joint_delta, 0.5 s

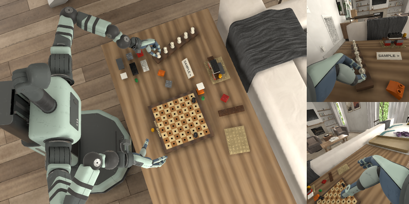R joints 155 61 62 135 67 11 56, 479 -204 344, 55 65 -52, 67 -72 -19, 81, tips 13 -10 103, 18 89 104, 3 90 105, -11 90 102. L joints 167 101 -3 120 25 36 -30, 494 360 54, 47 -46 -75, -70 -72 0, 5, tips 13 -26 104, 13 -50 105, 5 -37 58, -9 -34 52. Torso joints 588. Base. Camera 595 -526 1868, -7 32 -94, 99 -5 -9

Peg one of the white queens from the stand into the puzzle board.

L491458532520535494562495t501490497i501511496m500500496r500499496 B500500500
